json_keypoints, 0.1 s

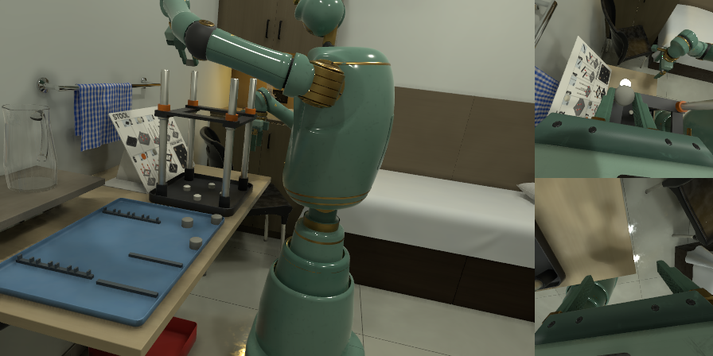R 330 -347 899, 0 0 -100, 0 -100 0, 110. L 543 -74 1226, -1 -64 -77, -100 3 0, 31. Base. Camera 24 1171 1231, 15 -94 -29, -98 -19 11
{"right": {"points": [330.5, -347.2, 1019.1, 330.4, -282.0, 899.2, 330.5, -412.0, 898.9]}, "left": {"points": [545.2, 3.0, 1317.8, 517.8, -73.5, 1225.8, 569.1, -74.9, 1226.0]}, "base": [0.0, 0.0, 0.000]}

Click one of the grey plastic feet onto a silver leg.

{"right": {"points": [330.3, -347.5, 1019.0, 330.3, -282.2, 899.2, 330.5, -412.2, 898.9]}, "left": {"points": [543.1, -14.8, 1313.3, 531.3, -91.8, 1221.4, 552.5, -92.1, 1221.5]}, "base": [0.0, -0.1, 0.000]}
